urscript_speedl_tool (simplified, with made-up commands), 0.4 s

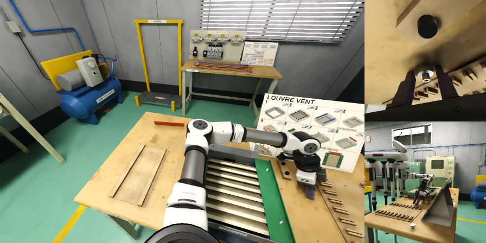R 503 534 223, 37 85 -37, 70 0 71, 36. Base. Head 0 39. Camera 550, 0 63 78, 100 0 0

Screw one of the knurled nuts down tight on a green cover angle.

speedl(in_tool([-0.007, 0.000, -0.012, 0.00, 0.00, 0.00]), a=5)
rq_move(255)
set_base([0.000, 0.000, 0.000])
set_head([0.00, 0.00])
